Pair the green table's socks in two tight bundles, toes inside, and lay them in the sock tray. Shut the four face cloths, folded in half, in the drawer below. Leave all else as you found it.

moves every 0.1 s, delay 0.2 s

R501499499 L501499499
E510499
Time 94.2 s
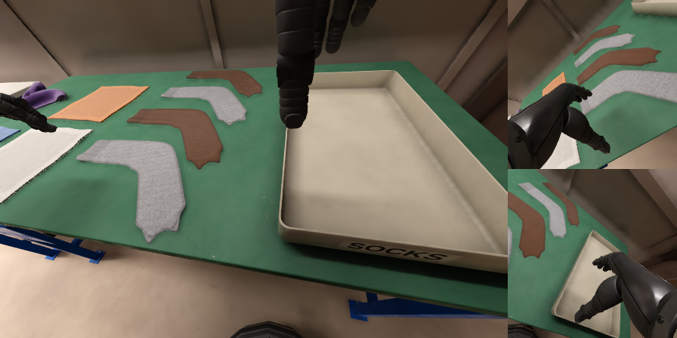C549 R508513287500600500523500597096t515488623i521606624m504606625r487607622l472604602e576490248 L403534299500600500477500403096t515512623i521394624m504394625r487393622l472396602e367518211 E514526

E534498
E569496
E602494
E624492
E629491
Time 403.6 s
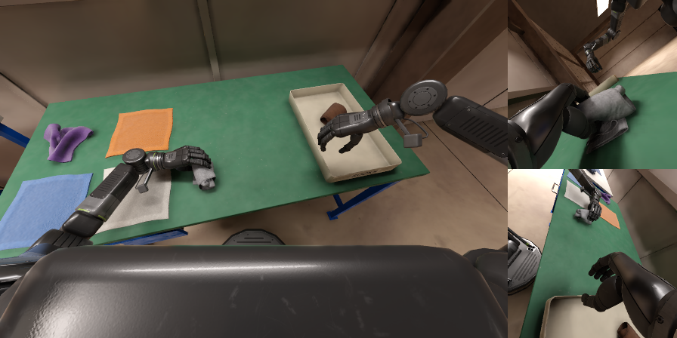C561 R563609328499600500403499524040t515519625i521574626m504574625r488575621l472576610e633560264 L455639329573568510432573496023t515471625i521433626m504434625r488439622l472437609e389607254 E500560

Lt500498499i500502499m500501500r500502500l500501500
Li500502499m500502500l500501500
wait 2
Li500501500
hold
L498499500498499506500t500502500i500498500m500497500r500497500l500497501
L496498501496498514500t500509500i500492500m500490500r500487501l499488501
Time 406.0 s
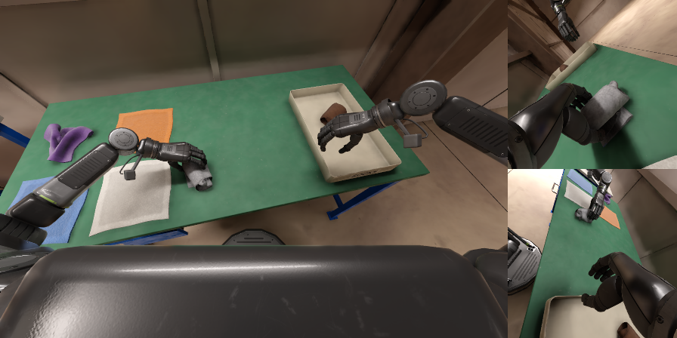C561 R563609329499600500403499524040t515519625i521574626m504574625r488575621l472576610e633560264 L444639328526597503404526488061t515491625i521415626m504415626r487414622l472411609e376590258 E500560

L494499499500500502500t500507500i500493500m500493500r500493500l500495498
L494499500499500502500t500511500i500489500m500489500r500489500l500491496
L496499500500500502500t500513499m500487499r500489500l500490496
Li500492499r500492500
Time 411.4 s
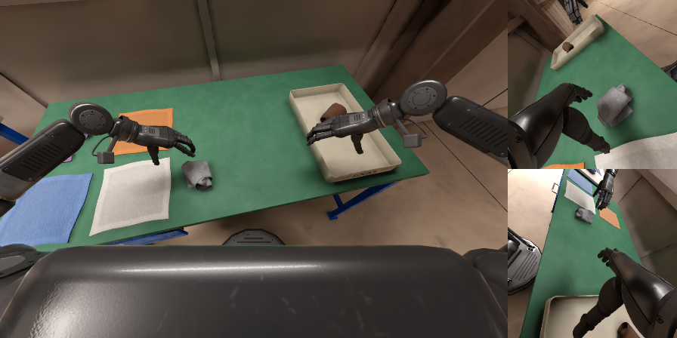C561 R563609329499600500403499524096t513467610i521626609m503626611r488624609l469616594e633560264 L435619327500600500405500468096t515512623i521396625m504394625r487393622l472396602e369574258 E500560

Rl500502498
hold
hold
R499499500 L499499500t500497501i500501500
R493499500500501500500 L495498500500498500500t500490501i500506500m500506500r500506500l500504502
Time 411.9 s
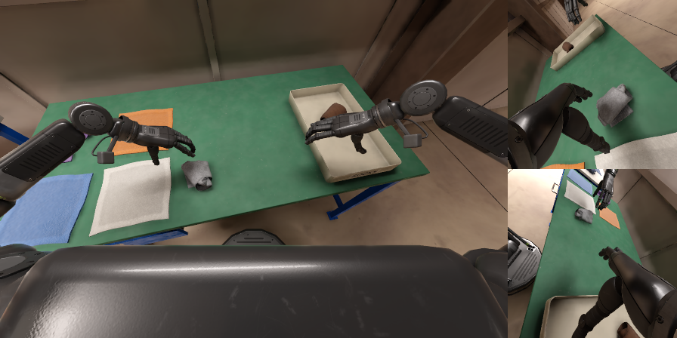C561 R563609329499600500403499524096t515463606i521630607m503630608r488631604l469625584e633560264 L435619327500600500405500468096t515512623i521396625m504394625r487393622l472396602e369574258 E500560

R485499499500502500500 L490497501500496500500t500485501i500510500m500512500r500511500l501509504
R475500499500504500500 L483495501500494500500t500487500i500509499m500512500r500511500
R468500499500506499500 L479494502500493500500t500489500i500510500m500512500r500511500l500504502
R464500499500507500500 L476494503500492501500t500488500i500512500m500512500r500511500l500506503
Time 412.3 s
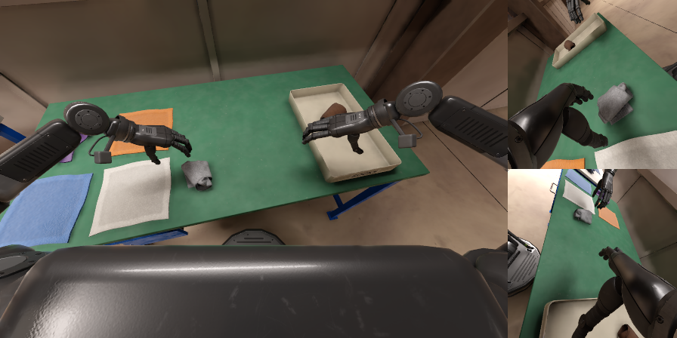C561 R559609328499600500403499525096t515463606i521630607m503630608r488631604l470624584e632560265 L433618327500600500406500465080t515499625i521406626m504403625r487402622l472402605e368573257 E500560

R463500499500506500500 L476494503500491500500t500493500i500511500m500512500r500511500l500510503
R464500499500506500500 L477494502500491500500t500495500i500504500m500505500r500509500l500511502
R463500499500506500500 L477493502500491500500t500501500
R464500499500507500500 L477494502500491500500t501495500i500503500m500501500l500504500
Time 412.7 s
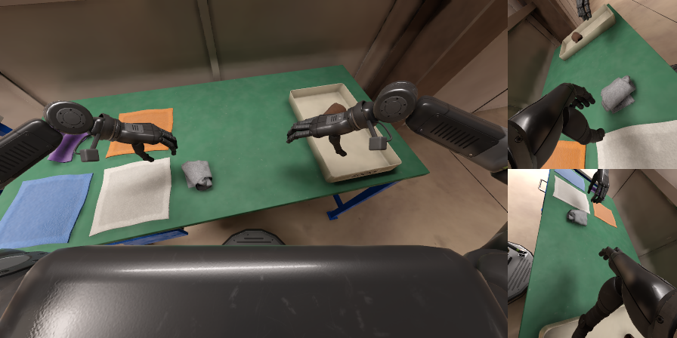C561 R546609328500600500406500533096t515463606i521630607m503630608r488631604l470624584e629563272 L424616328500600500411500455054t515488624i521419625m504418625r487416622l473412609e366567253 E500560

R464501499500507500500 L478494502500491500500t500499500i500502500m500503500
R465501498500507500500e482506525 L479495501500492500500t500496500i500503500m500502500
R464501498500506500500 L480494501500492500500t500501500i501500500m500502500
R465501498500506500500 L480495501500491501500i500499500
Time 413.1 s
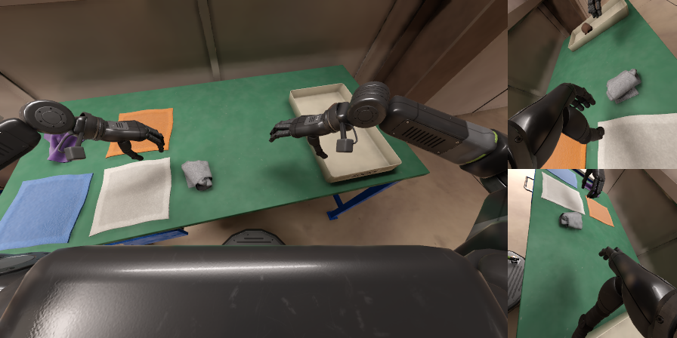C561 R532610328500600500409500542096t515463606i521630607m503630608r488631604l470624584e623566281 L415614329500600500417500445050t515485624i521421625m504420625r487420622l472418609e364559248 E500560

R464501498500506501500 L480495501500491501500i500499500
R464501498500507501500 L481496500500491500500
R465501498500507500500 L482496499500491500500
R465501498501507500500 L483497499500491500500
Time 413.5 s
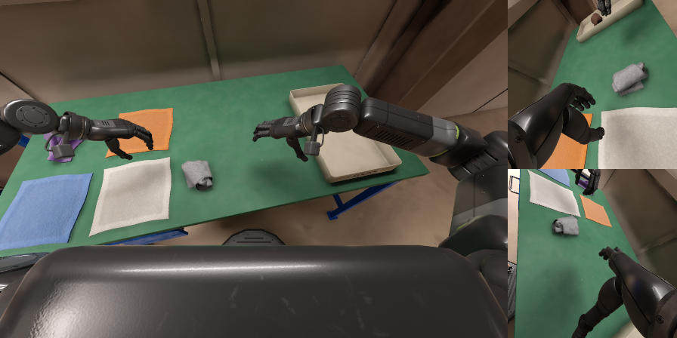C561 R518610327500600499413500549096t515463606i521630607m503630608r488631604l470624584e615569291 L408612329500600500423500436050t515486624i521421625m504421625r487420622l473418609e363552245 E500560

R465501498501506500500 L483498499500491500500
R465502498500506500500 L484498498500491500500
R465502498500507500500 L484498497500491500500
R463503497500507500500 L484499497500491501500
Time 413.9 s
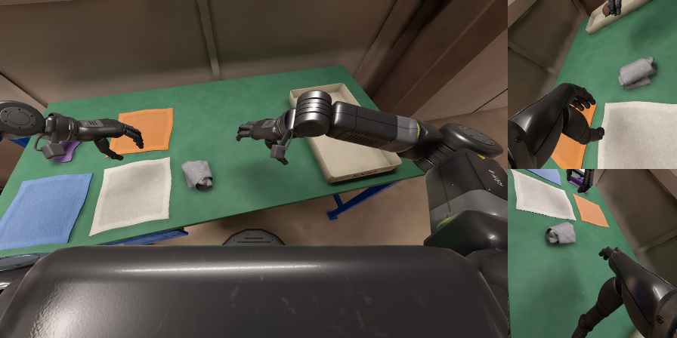C561 R505611327500600500418500557096t515463606i521630607m503630608r488631604l470624584e604574300 L401612329500600500431500427050t515486624i521421625m504421625r487420622l473418609e363544242 E500560

R460503497501507500500e458506519 L484499497500490500500
R458503497500507500500 L484499497500490500500
R456503497500507500500 L483499497500490500500
R455504496500507501500 L483499497500490501500
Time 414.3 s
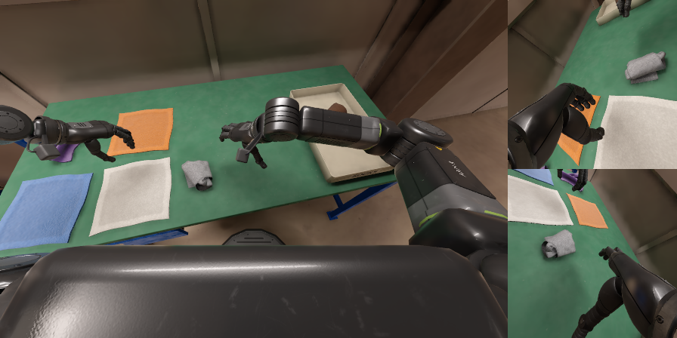C561 R490612326500600499423501564096t515463606i521630607m503630608r488631604l470624584e589577308 L394612328500600500441500419050t515486624i521421625m504421625r487420622l473418609e364537240 E500560

R455505496501507501500 L484499497500490500500
R455505496501507500500 L485498497500490500500
R457506496501507500500 L485498497500490500500
R459506497500507500500 L486498497500490501500
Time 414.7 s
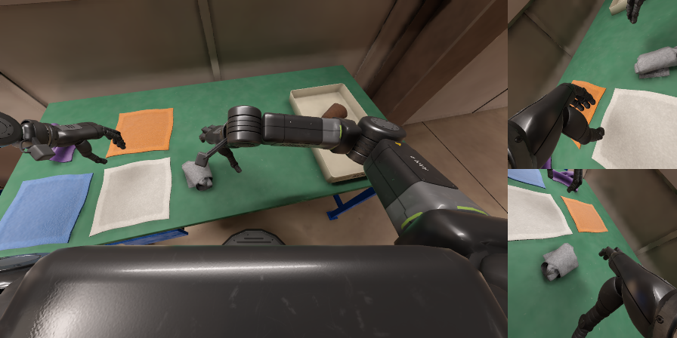C561 R472614325500600499430501571096t515463606i521630607m503630608r488631604l470624584e571580312 L388612327500600500452500412050t515486624i521421625m504421625r487420622l473418609e365532238 E500560

R463508497500507500500e458501499 L487499497500490500500
R468509497500507501500e463494500 L490499498500490500500e502493497
R473509497501507501500e469490501 L491499498500489500500e502493499
R479510498501507501500e474494499 L494499498500489501500
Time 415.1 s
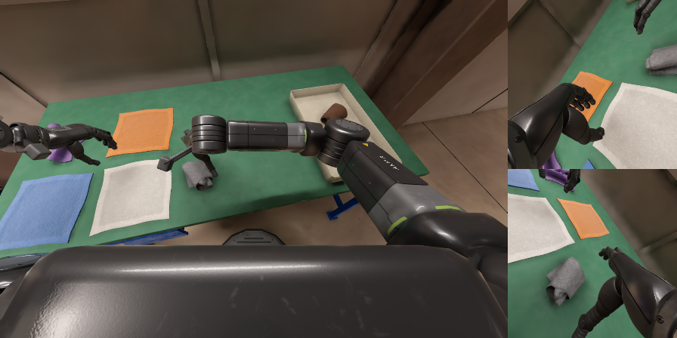C561 R457617324501600499437501577096t515463606i521630607m503630608r488631604l470624584e553582313 L382612326500600500465500406050t515486624i521421625m504421625r487420622l473418609e366527236 E500560

R485512499501507500500 L496499499500490500500
R492516500500506500500 L499499500500493500500
R497521500 L501499500500495500500
R500529500
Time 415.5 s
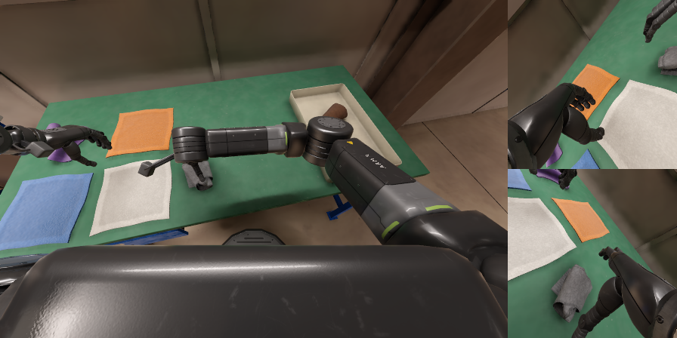C561 R449622324500600500444500583096t515463606i521630607m503630608r488631604l470624584e543579313 L379612326500600500478500403050t515486624i521421625m504421625r487420622l472418609e367523236 E500560

R501536499e500523489
R502539500e500523488
R501537499e499519489
R501530500
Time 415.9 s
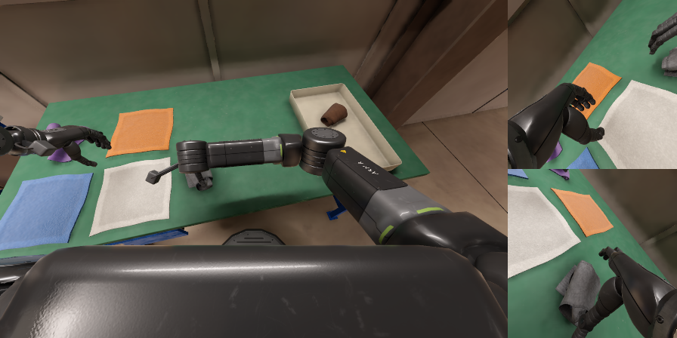C561 R448633323500600499446501584096t515463606i521630607m503630608r488631604l470624584e542585310 L379611326500600500481500402050t515486624i521421625m504421625r487420622l472418609e368521237 E500560

R501522499
R501511500
hold
hold
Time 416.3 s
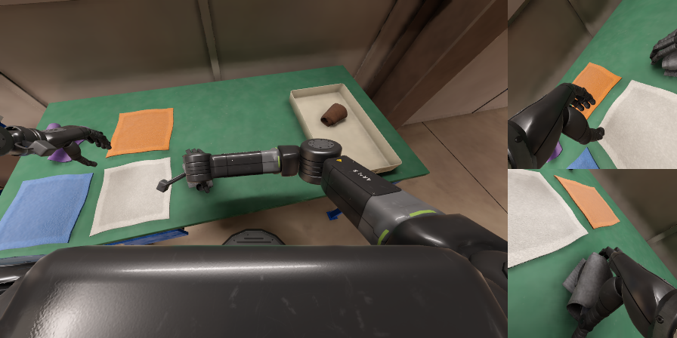C561 R449645323500600499445501584096t515463606i521630607m503630608r488631604l470624584e542591306 L379612326500600500481500402050t515486624i521421625m504421625r487420622l472418609e368521237 E500560

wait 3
R502499500
L502498501
R502499501
L502499500
hold
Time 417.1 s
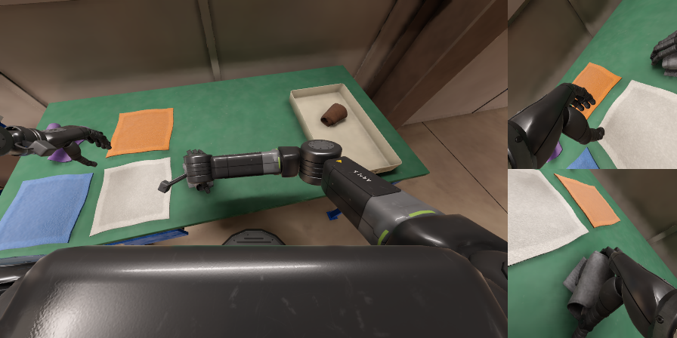C561 R449645324500600499446501584096t515463606i521630607m503630608r488631604l470624584e543592306 L379612326500600500481500402050t515486624i521421625m504421625r487420622l472418609e368521237 E500560

hold
hold
Rt500501500l500499501
Rt500502501i500499501r500495505l501496504
R501498499t500503502i500498501m501499500r500494505l501497504
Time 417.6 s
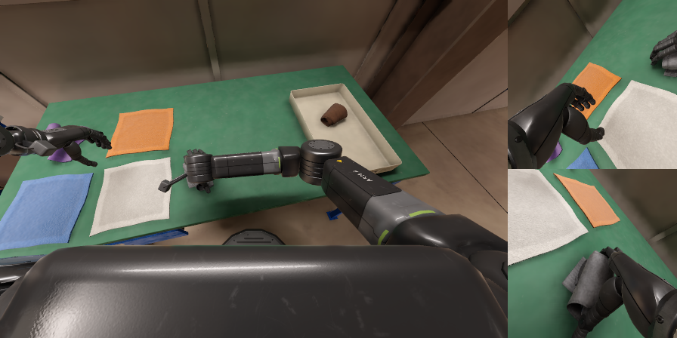C561 R449645324500600499446501584096t515463606i521630607m503630608r488631604l470624584e543592306 L380612326500600500481500402050t515486624i521421625m504421625r487420622l472418609e368521237 E500560

Rt500504504i500495504m501495504r500496503
R501497500t500503504i500496504r500496503l500499501
Rt500503503i500497503m500496504r500497503
Rt500503503i500496504m500496504r500496504l501496504
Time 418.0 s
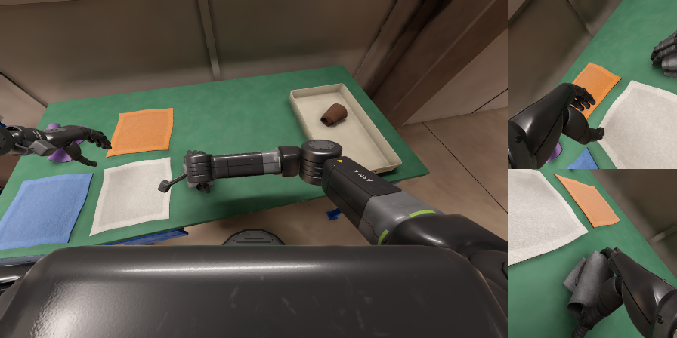C561 R449645324500600499445501584096t515467609i521626610m504627611r488625609l471620589e543592306 L379612326500600500481500402050t515486624i521421625m504421625r487420622l472418609e368521237 E500560

R501498500t500504503i500495504m500496504r500496503
Rt500506504i500494504m500495504r500494504l501496504
R501497500t500503502i500494504m500494504l500497503
Rt500504503i500495504m500494504r500495503l500495504
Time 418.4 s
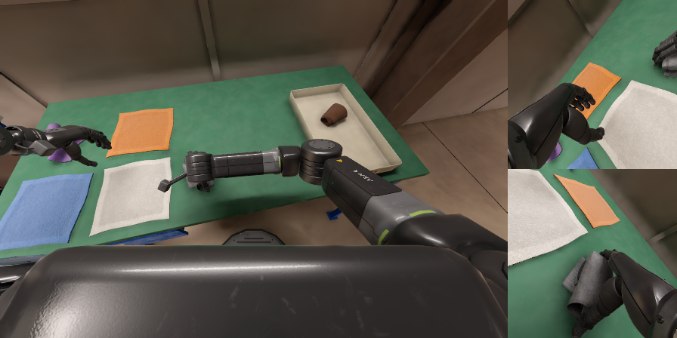C561 R449644324500600499446501584096t516471613i521621615m504622616r488620613l472616593e543592306 L379612326500600500481500402050t515486624i521421625m504421625r487420622l472418609e368521237 E500560

R501497500t500506504i500496503m500495503
Rt500504502i500494503m500495503r500495503l500495503
Rt500503501i500494503m500495503l500497502
R501498500t500505502i500495503m500495503r500496503l500496503
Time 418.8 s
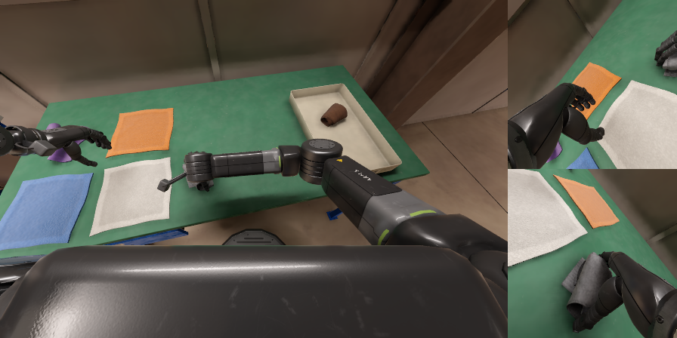C561 R449644324500600499446501584096t516477618i521615619m504615620r488614617l472611598e543592306 L379612326500600500481500402050t515486624i521421625m504421625r487420622l472418609e368521237 E500560

Rt500503502m500495503r500496502
R501497500t500505503i501496502m500495502r500495502l500496503
Rt500504503i501495503m500495502r500495501
R501498499t500505503m500495501l500497502
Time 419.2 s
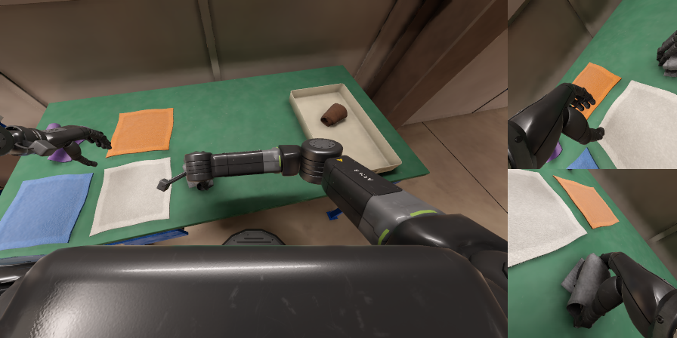C561 R449643324500600499446501584096t515482620i521609622m504609624r488609620l472606601e543591307 L379612326500600500481500402050t515486624i521421625m504421625r487420622l472418609e368521237 E500560

R501498499t500506502i500497501m500496500r500496501l500497502
Rt500507502i500497501
R501498500
Rt499506501i500496501m500499500r500497500l500498501
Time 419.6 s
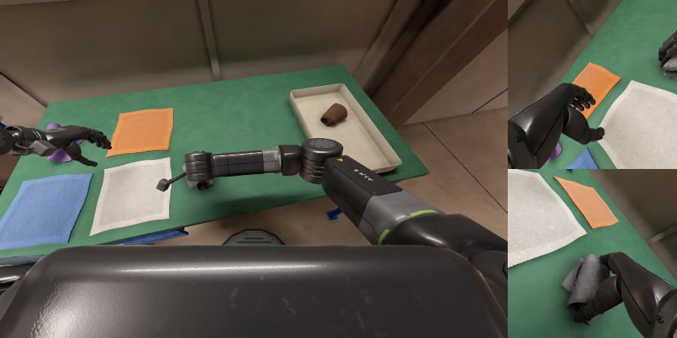C561 R449643324500600499446501584096t516488623i521604625m504602625r488604622l472602604e543591307 L379612326500600500481500402050t515486624i521421625m504421625r487420622l472418609e368521237 E500560

Rt500506502r500493500l500495502
Rt500504501
Rl500497501
hold
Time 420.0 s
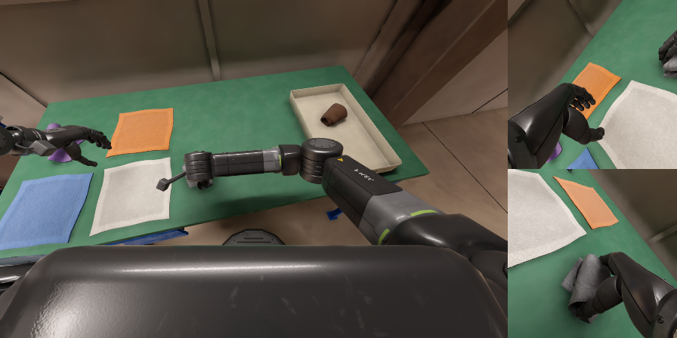C561 R449643324500600499446501584091t515495625i521600626m504601625r488598622l472598606e543591307 L379612326500600500481500402050t515486624i521421625m504421625r487420622l472418609e368521237 E500560

hold
Rt500499500
Rt499500500
Rt500504500i500498500m500498500
R501498500t500505501
Rt500504501i500498501
Rt500504500i500498500m500498500r499498500l500499501
R501498500t500503500
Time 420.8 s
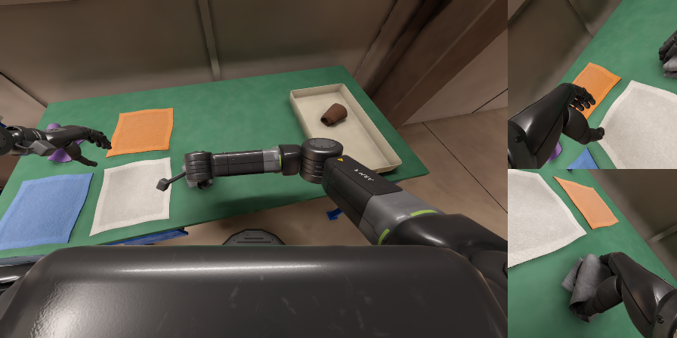C561 R449642324500600499446501584085t515498625i521598626m504600625r488596622l472596606e543591307 L379612326500600500481500402050t515486624i521421625m504421625r487420622l472418609e368521237 E500560

hold
Rt500502500i500498500m500499500r500498500l501498501
hold
Rm500499500
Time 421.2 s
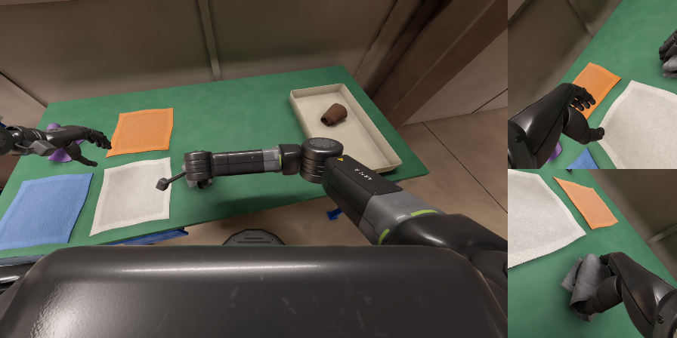C561 R449642324500600499446501584080t515502625i521595626m505598625r487593622l472594607e543591307 L379612326500600500481500402050t515486624i521421625m504421625r487420622l472418609e368521237 E500560

Ri500498500m500498500r500499500
Rt500501500l500499500
R504499501t500502500r500499500
R510499502i500499500r500498500l500499500
R518499505t500502500m500499500
R524499507i500499500
R527499509i500499500m499498500r500499500e524497505
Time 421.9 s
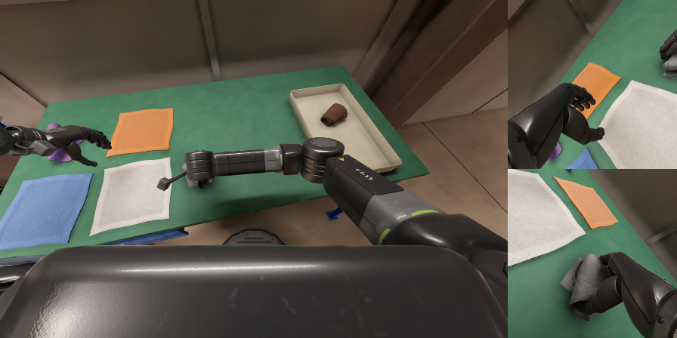C561 R450642324500600499445501584076t515504625i521593626m505596625r487592622l473593608e544591307 L380612326500600500481500402050t515486624i521421625m504421625r487420622l472418609e368521237 E500560

R529499509l500499501e526496505
R529499509t500502499i500499500r500499500e526496504
R529499509r500499500e526497502
R529498509i500498500m500499500r500498500l500498501e526497501
